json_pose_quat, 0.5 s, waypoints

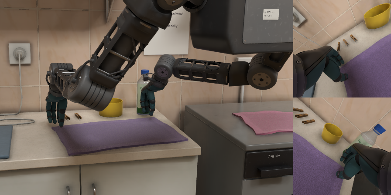R 615 -68 40, 0 0 -100, 100 -9 0, 37, tips 15 21 124, 21 73 125, 4 73 125, -12 74 122. L 651 289 31, -1 0 -100, -100 10 1, 37, tips 15 -21 124, 21 -73 125, 4 -73 125, -12 -74 122. Base. Camera -762 771 463, 83 -50 -22, -51 -86 3
{"right": {"position": [0.615, -0.068, 0.040], "rotation": [0.002, -0.738, -0.675, 0.000], "gripper": 0.037, "thumb": [0.015, 0.021, 0.124], "index": [0.021, 0.073, 0.125], "middle": [0.004, 0.073, 0.125], "ring": [-0.012, 0.074, 0.122]}, "left": {"position": [0.651, 0.289, 0.031], "rotation": [0.002, 0.672, -0.741, -0.004], "gripper": 0.037, "thumb": [0.015, -0.021, 0.124], "index": [0.021, -0.073, 0.125], "middle": [0.004, -0.073, 0.125], "ring": [-0.012, -0.074, 0.122]}, "base": [0.000, 0.000, 0.000]}

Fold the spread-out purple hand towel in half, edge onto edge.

{"right": {"position": [0.613, -0.071, 0.020], "rotation": [0.001, -0.744, -0.668, -0.004], "middle": [0.004, 0.073, 0.126]}, "left": {"position": [0.660, 0.288, 0.011], "rotation": [0.005, 0.672, -0.741, -0.001], "thumb": [0.015, -0.020, 0.124], "middle": [0.004, -0.073, 0.126]}}
